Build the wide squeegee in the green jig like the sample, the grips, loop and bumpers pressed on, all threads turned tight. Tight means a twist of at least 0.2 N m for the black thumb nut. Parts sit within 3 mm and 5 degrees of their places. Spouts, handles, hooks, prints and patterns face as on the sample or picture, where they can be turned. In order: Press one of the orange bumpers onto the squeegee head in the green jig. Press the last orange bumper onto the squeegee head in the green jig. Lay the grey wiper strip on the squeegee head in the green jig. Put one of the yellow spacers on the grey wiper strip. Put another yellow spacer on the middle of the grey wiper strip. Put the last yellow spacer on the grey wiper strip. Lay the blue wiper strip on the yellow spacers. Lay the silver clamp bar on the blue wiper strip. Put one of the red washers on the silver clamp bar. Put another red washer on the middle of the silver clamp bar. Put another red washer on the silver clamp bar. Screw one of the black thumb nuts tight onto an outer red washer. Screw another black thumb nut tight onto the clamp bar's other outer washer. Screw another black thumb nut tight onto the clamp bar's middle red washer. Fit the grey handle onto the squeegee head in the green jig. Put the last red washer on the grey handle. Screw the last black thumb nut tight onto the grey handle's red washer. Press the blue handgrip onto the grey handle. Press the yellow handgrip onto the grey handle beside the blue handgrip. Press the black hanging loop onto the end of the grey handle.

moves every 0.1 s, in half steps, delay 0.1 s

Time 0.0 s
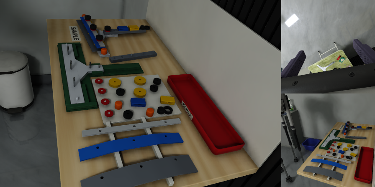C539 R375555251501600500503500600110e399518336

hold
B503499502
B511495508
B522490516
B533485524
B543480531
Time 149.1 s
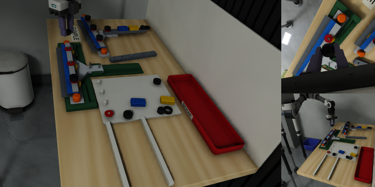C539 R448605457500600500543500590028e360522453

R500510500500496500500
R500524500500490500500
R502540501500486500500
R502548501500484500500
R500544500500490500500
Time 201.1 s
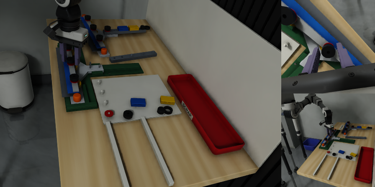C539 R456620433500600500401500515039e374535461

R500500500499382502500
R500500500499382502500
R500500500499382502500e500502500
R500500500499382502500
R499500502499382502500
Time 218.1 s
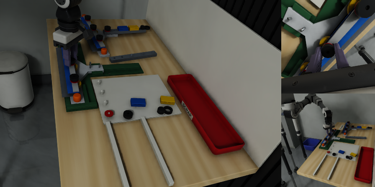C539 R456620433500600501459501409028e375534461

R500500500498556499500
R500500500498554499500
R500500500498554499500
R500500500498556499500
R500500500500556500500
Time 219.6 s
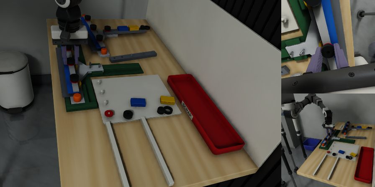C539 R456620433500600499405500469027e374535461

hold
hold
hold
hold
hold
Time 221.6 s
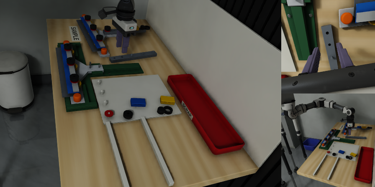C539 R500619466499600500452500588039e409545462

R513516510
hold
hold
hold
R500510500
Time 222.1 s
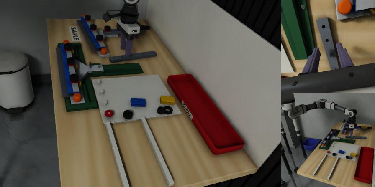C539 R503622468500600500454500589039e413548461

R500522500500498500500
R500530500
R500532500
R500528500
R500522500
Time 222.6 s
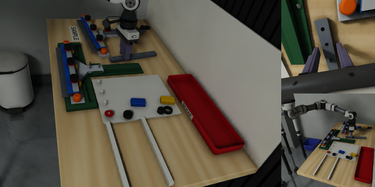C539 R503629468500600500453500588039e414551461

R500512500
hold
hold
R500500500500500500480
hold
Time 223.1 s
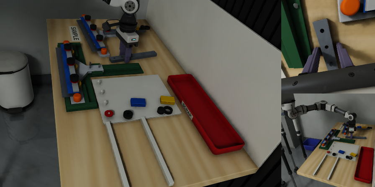C539 R503631468500600500453500589039e414553461

hold
hold
hold
hold
hold
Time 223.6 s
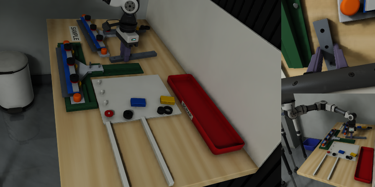C539 R503631468500600500453500588025e414553461

hold
R500480500502500501490
R498458499
R492432494
R481418485498504499500
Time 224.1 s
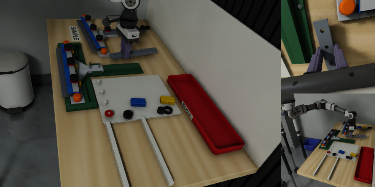C539 R502625468500600501454499589025e414550461

R454434462498510499500
R426462440500514500500
R418486434500516500500
R425496438499516502500
R444500453499512502500
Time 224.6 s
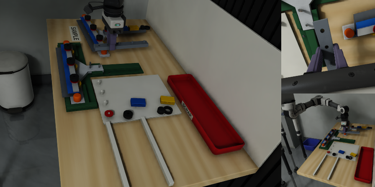C539 R487613455500600501463499593025e399540463

R463500470497508501500
R482502485
hold
hold
R500500500
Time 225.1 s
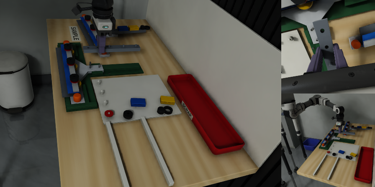C539 R480613449500600500468500595025e392539463

R501500498
R502502490
R506504481
R511508472
R512512468
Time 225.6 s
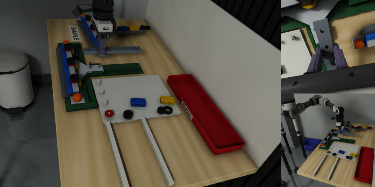C539 R481614446500600500468500595025e393539463

R511514476501498498500
R506514487
R502516495
R501520498
R500522500
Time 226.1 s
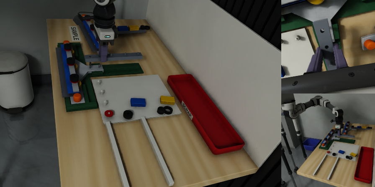C539 R483618442500600500467500595025e396541463

R499520502
R500520500
R500518500
R500512500
hold
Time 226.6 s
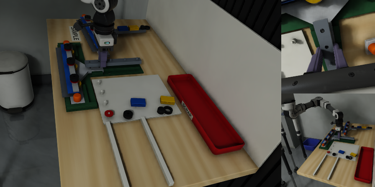C539 R483623442500600500467500595025e397544463

hold
R500500500
R500498500
hold
hold
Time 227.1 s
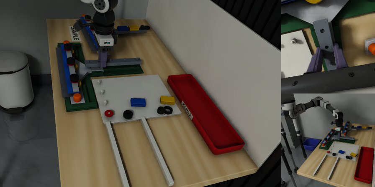C539 R483623442500600500467500595025e397544464

R501498503
hold
R501502503
R500504500
hold
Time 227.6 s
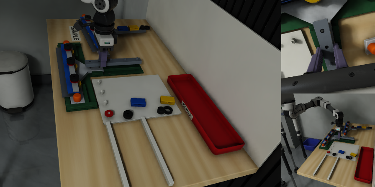C539 R483623442500600500467500595025e397544463

hold
R502500501
hold
hold
R499500502
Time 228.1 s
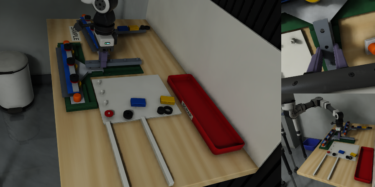C539 R483624442500600500467500595025e397544464

hold
R499500502500502500500
R497500501
R498500499500500500500
hold
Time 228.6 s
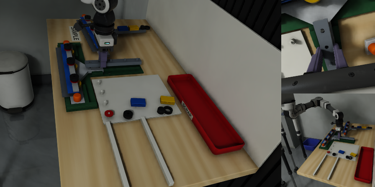C539 R483624442500600500468500595025e397544464

R501498498
hold
R503498499
hold
R502500501
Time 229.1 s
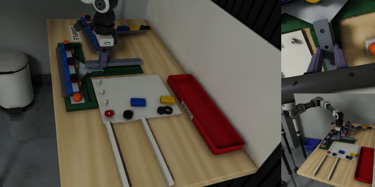C539 R483624442500600500468500595025e397544464

hold
R499502502
hold
hold
hold
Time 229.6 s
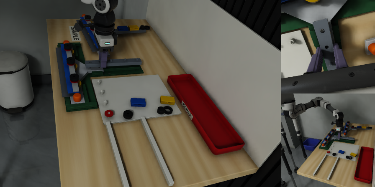C539 R483624443500600500468500595025e397545464

R498508499
R498516499500498500511
R500514500
hold
hold
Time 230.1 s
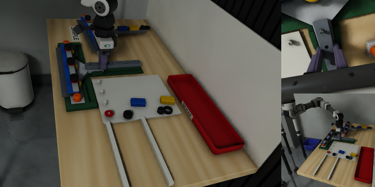C539 R483626443500600500467500594028e397546464

hold
hold
hold
hold
R500478500
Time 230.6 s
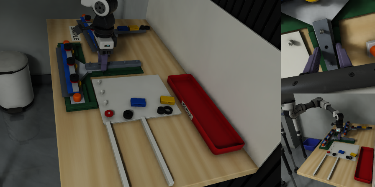C539 R483626443500600500467500594036e397546464

R502454496
R503434479502492501500
R510430454502482501503
R517458418499472502500e540482494
R524490388499462502500
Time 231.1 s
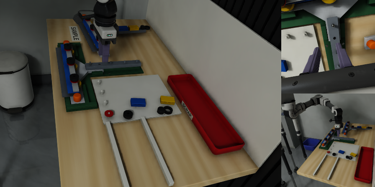C539 R485612435500600501458499591036e398538463

R526506375499456502500
R526508374499454502500
R526510375500454500500
R525512377500456500500
R524518384497462501500
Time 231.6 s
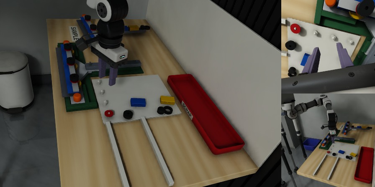C539 R492614402500600501426499567039e420537458

R520522397497468501500
R515526428500480500500
R508528458500492500500
R504518482
hold
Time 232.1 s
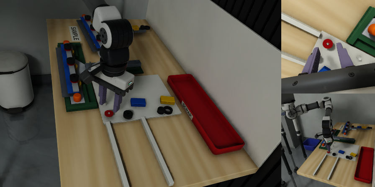C539 R496621381499600501414499551039e440540449

R500500500
hold
R500502500
R499514502
R501528503
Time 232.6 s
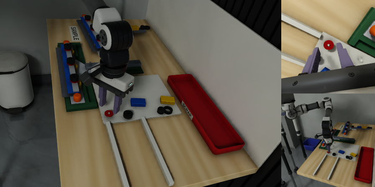C539 R496621381500600500414500551039e440541449

R501532503
R500528500
R500516500
hold
hold
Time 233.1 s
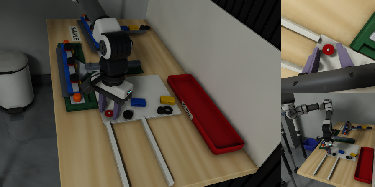C539 R496628381500600500414500551039e441545449

R500500500500500500483
hold
hold
hold
hold
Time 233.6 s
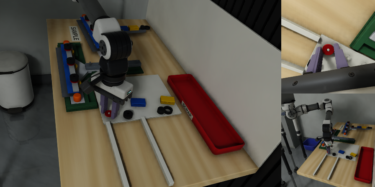C539 R496628381500600500414500551026e441545449

R500500500500500500493
hold
hold
R500480500
R498456504
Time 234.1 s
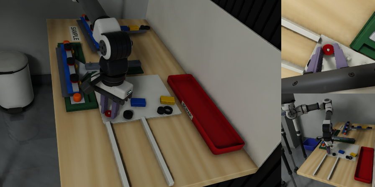C539 R496627381500600500414500551026e441545449

R492432518
R485424539
R470444572
R459472600500500500500
R453490613
